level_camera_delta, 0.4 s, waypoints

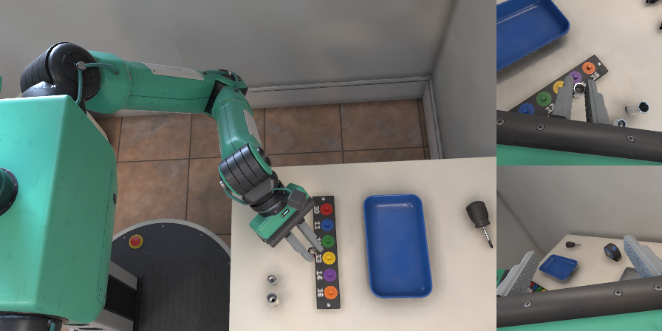R 18 769 -96, 76 15 64, 61 21 -77, 110. L -20 996 262, 50 70 -52, -71 -1 -70, 16. Camera 1085, -13 91 40, 99 14 0

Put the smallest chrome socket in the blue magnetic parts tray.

R501500500500500500500 L641499520500483498484
